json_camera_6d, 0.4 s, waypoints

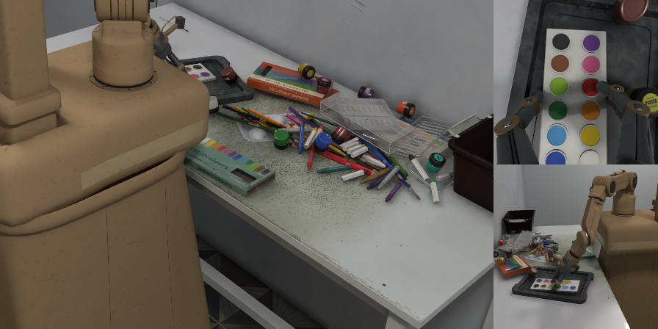R -170 -217 1843, 40 59 70, 56 45 -69, 70, tips 0 -47 122, 10 31 123, -10 43 123. Camera 876, 8 -83 -55
{"arm": {"position": [-0.170, -0.217, 1.843], "rotation": [0.724, -0.672, 0.157, 0.564, 0.446, -0.695], "gripper": 0.070, "thumb": [0.000, -0.047, 0.122], "index": [0.010, 0.031, 0.123], "middle": [-0.010, 0.043, 0.123]}}

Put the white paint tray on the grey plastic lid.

{"arm": {"position": [-0.170, -0.215, 1.844], "rotation": [0.724, -0.672, 0.157, 0.566, 0.447, -0.693], "gripper": 0.055, "thumb": [0.000, -0.039, 0.123], "index": [0.010, 0.030, 0.123], "middle": [-0.010, 0.032, 0.123]}}
